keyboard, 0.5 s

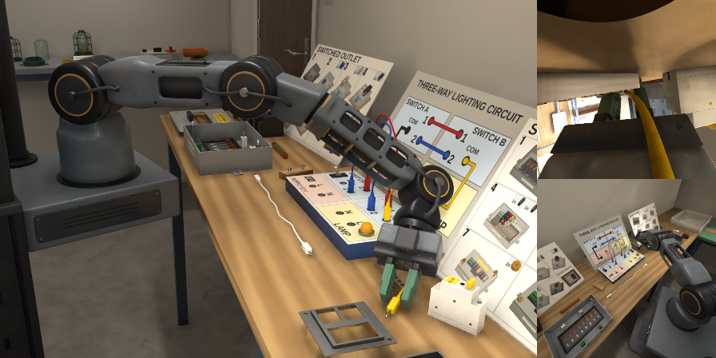R 200 469 760, -35 65 -68, 89 1 -45, 23. Base. Camera 492, 0 35 94, 100 -1 0

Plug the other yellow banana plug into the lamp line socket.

> a1 f2 s1 x23
